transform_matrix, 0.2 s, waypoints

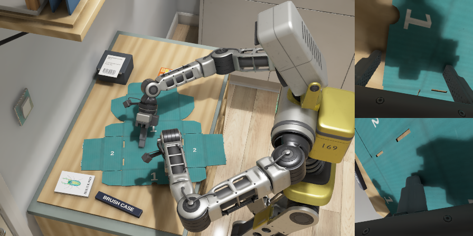R 550 62 24, -1 64 -77, 3 -77 -64, 0. L 411 153 23, 1 -4 -100, 32 -95 4, 100. Base. Camera 146 1031 1452, 17 -61 -78, -96 -27 0
right matrix: 1.000 0.030 -0.006 0.550 0.027 -0.771 0.636 0.062 0.015 -0.636 -0.772 0.024; gripper: 0.000
left matrix: 0.948 0.319 0.011 0.411 0.319 -0.947 -0.039 0.153 -0.002 0.041 -0.999 0.023; gripper: 0.100
base: 0.000 0.000 0.000

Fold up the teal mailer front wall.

right matrix: 1.000 0.023 -0.010 0.549 0.024 -0.789 0.613 0.062 0.006 -0.613 -0.790 0.002
left matrix: 0.948 0.319 0.007 0.415 0.319 -0.947 -0.040 0.148 -0.006 0.040 -0.999 0.019
